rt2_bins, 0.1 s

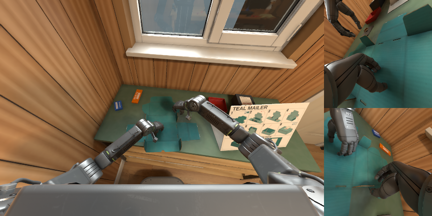R 541 -109 98, 11 -8 -99, 56 83 -1, 26, tips 12 20 104, 18 58 105, 4 59 105, -10 59 102, -23 61 92. L 435 22 16, -4 4 -100, -72 69 5, 39, tips 13 -13 105, 18 -64 105, 3 -65 105, -10 -66 102, -23 -67 92. Base. Head 0 54. Camera 123 -1 721, 59 0 -81, 0 -100 0

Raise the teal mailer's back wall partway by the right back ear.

0 130 128 129 127 126 141 174 128 128 128 128 128 128 128 128 128 128 128 128 128 128 128 128 128 128 128 128 128 118 128 128 128 128 128 128 128 128 128 128 128 128 128 128 128 128 128 128 128 128
